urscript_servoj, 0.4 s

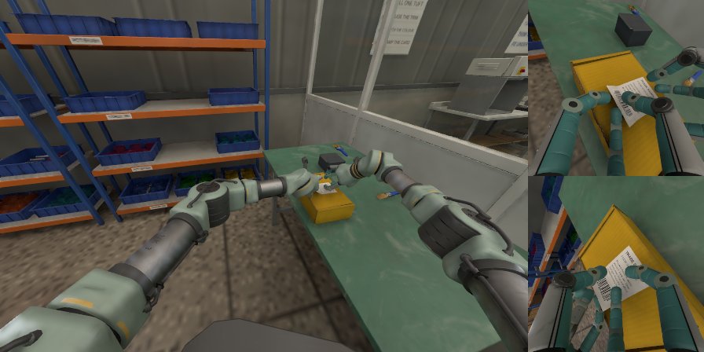R joints 82 18 -73 37 -104 62 -44, 800 -144 116, 53 44 -73, -57 -45 -69, 31, tips 0 -24 146, 20 12 147, -20 12 146. L joints 82 3 -91 60 -159 53 6, 774 -65 111, 80 -25 -55, 20 -75 63, 20, tips 0 18 147, 15 -9 146, -16 -9 146. Torso joints 304. Base. Camera 116 16 560, 83 16 -54, 19 -98 0
servoj([1.4316, 0.3112, -1.2702, 0.6392, -1.8151, 1.0747, -0.7748]) # right
rq_move(199) # right
set_thumb([0.000, -0.024, 0.146]) # right
set_index([0.020, 0.012, 0.147]) # right
set_middle([-0.020, 0.012, 0.146]) # right
servoj([1.4238, 0.0598, -1.5878, 1.0390, -2.7673, 0.9254, 0.1113]) # left
rq_move(219) # left
set_thumb([0.000, 0.018, 0.147]) # left
set_index([0.015, -0.009, 0.146]) # left
set_middle([-0.016, -0.009, 0.146]) # left
set_torso([0.304])
set_base([0.000, 0.000, 0.0000])

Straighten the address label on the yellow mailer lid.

servoj([1.4308, 0.1597, -1.2284, 0.3276, -1.7512, 1.0614, -0.9780]) # right
rq_move(198) # right
set_thumb([0.000, -0.024, 0.147]) # right
set_index([0.021, 0.012, 0.147]) # right
set_middle([-0.020, 0.012, 0.147]) # right
servoj([1.4240, 0.0602, -1.5878, 1.0402, -2.7676, 0.9256, 0.1118]) # left
set_index([0.015, -0.009, 0.147]) # left
set_base([0.000, 0.000, -0.0001])
